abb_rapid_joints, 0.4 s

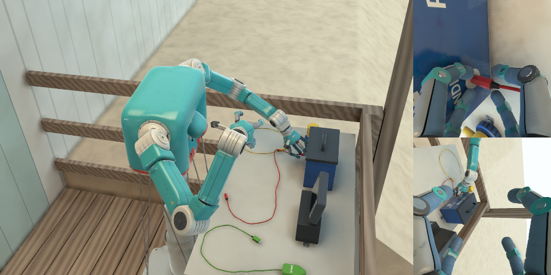R joints 44 54 11 115 122 -86 42, 359 -219 540, 7 92 -38, 87 13 47, 89, tips 0 -54 123, 49 0 123, 0 49 123, -49 0 123. L joints 32 44 -45 91 -150 54 -95, 560 282 61, 59 -9 -80, -66 -62 -42, 34, tips 0 27 123, 23 0 123, 0 -21 123, -26 0 123. Torso joints 593. Base. Camera 524 -1410 1395, -20 78 -60, 98 22 -4
T_ROB_R: MoveAbsJ [44.3,54.4,10.8,115.3,122.4,-86.5,42.1], vmax, fine, tool0;
T_ROB_R: g_MoveTo 89.1;
T_ROB_R: Set_thumb [0.0,-53.9,123.0];
T_ROB_R: Set_index [48.6,0.0,123.1];
T_ROB_R: Set_middle [0.0,48.6,123.1];
T_ROB_R: Set_ring [-48.6,0.0,123.2];
T_ROB_L: MoveAbsJ [31.6,43.8,-45.3,90.5,-149.6,54.4,-94.7], vmax, fine, tool0;
T_ROB_L: g_MoveTo 33.9;
T_ROB_L: Set_thumb [0.0,26.6,123.5];
T_ROB_L: Set_index [22.8,0.0,122.8];
T_ROB_L: Set_middle [0.0,-20.7,122.6];
T_ROB_L: Set_ring [-25.5,0.0,123.3];
Set_torso [593.4];
Set_base [0.0,0.0,0.0];

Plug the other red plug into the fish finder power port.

T_ROB_R: MoveAbsJ [36.8,51.2,6.0,124.3,116.4,-87.1,34.9], vmax, fine, tool0;
T_ROB_R: g_MoveTo 59.0;
T_ROB_R: Set_thumb [0.0,-40.7,123.0];
T_ROB_R: Set_index [29.4,0.0,123.1];
T_ROB_R: Set_middle [0.0,29.4,123.1];
T_ROB_R: Set_ring [-29.8,0.0,123.1];
T_ROB_L: MoveAbsJ [29.5,48.1,-43.9,98.9,-149.1,57.9,-92.5], vmax, fine, tool0;
T_ROB_L: g_MoveTo 37.0;
T_ROB_L: Set_thumb [0.0,24.6,123.1];
T_ROB_L: Set_index [24.0,0.0,123.0];
T_ROB_L: Set_middle [0.0,-25.7,123.2];
T_ROB_L: Set_ring [-24.4,0.0,123.1];
Set_base [0.1,0.0,0.0];
